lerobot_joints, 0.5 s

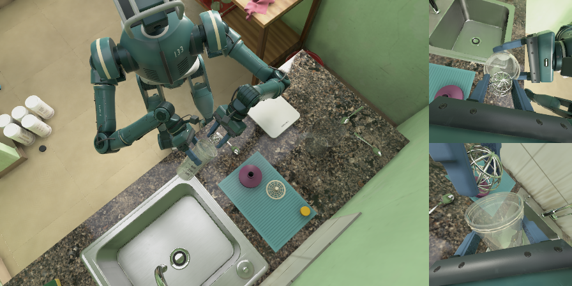R joints 65 17 -58 118 -150 89 -4, 495 33 1055, 73 37 -57, 67 -30 67, 78. L joints 66 38 -33 110 -92 91 -5, 469 102 1110, 27 -64 -72, -92 -40 0, 44. Torso joints 363. Base. Camera 819 43 2074, -33 5 -94, 27 96 -4
{"right_j1.pos": 65.4, "right_j2.pos": 17.1, "right_j3.pos": -58.5, "right_j4.pos": 118.2, "right_j5.pos": -149.7, "right_j6.pos": 89.1, "right_j7.pos": -4.3, "right_grip.pos": 71, "left_j1.pos": 66.1, "left_j2.pos": 37.7, "left_j3.pos": -33.0, "left_j4.pos": 110.0, "left_j5.pos": -92.1, "left_j6.pos": 91.1, "left_j7.pos": -4.8, "left_grip.pos": 40, "t1.pos": 362.8, "forward.pos": 0.0, "left.pos": 0.0, "turn_left.pos": 0.0}

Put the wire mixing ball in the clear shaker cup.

{"right_j1.pos": 65.3, "right_j2.pos": 17.2, "right_j3.pos": -58.4, "right_j4.pos": 118.2, "right_j5.pos": -149.6, "right_j6.pos": 89.1, "right_j7.pos": -4.2, "right_grip.pos": 59, "left_j1.pos": 66.4, "left_j2.pos": 36.9, "left_j3.pos": -33.5, "left_j4.pos": 109.2, "left_j5.pos": -92.0, "left_j6.pos": 91.0, "left_j7.pos": -5.6, "left_grip.pos": 31, "t1.pos": 362.8, "forward.pos": 0.0, "left.pos": 0.0, "turn_left.pos": 0.0}
